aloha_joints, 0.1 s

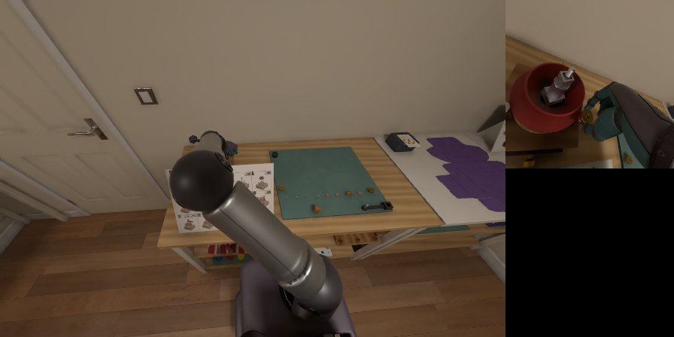R joints -59 46 -43 87 0 32 55, 604 233 158, 1 0 -100, 93 -37 0, 11, tips 10 29 125, 20 64 126, 7 45 69, -10 41 62, -22 41 56. Torso joints 727. Base. Camera 20 150 759, 65 -5 -76, -8 -100 0
[-1.035, 0.796, -0.748, 1.521, -0.007, 0.556, 0.961, 0.11, 0.010, 0.029, 0.125, 0.020, 0.064, 0.126, 0.007, 0.045, 0.069, -0.010, 0.041, 0.062, -0.022, 0.041, 0.056, 0.727, 0.000, 0.000, 0.000]

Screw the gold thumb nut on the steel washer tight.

[-1.036, 0.797, -0.748, 1.520, -0.007, 0.558, 0.961, 0.00, 0.019, 0.041, 0.120, 0.017, 0.051, 0.122, 0.007, 0.045, 0.069, -0.010, 0.041, 0.062, -0.021, 0.041, 0.056, 0.727, 0.000, 0.000, 0.000]
